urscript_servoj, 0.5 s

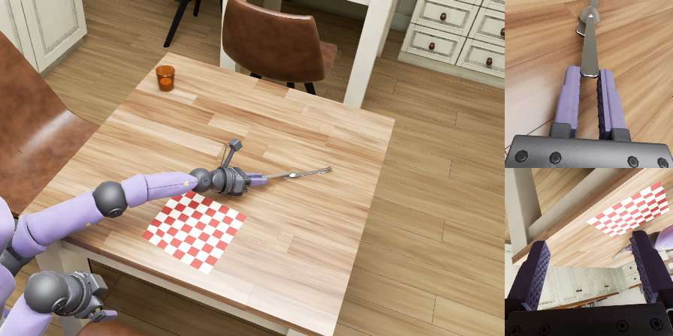R joints 140 4 -55 57 -73 104 -166, 419 65 168, 8 51 -85, -83 51 23, 68. L joints -37 144 -32 39 53 6 -29, 554 597 29, 68 66 -31, 73 -64 25, 14. Torso joints 26. Camera 792 -330 1056, -19 67 -72, 93 35 8
servoj([2.4460, 0.0724, -0.9641, 0.9874, -1.2704, 1.8181, -2.8940]) # right
rq_move(0) # right
servoj([-0.6410, 2.5087, -0.5545, 0.6878, 0.9322, 0.1028, -0.4975]) # left
rq_move(201) # left
set_torso([0.026])

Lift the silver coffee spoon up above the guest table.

servoj([-0.6285, 2.5159, -0.5299, 0.7093, 0.9251, 0.0914, -0.5144]) # left
rq_move(253) # left
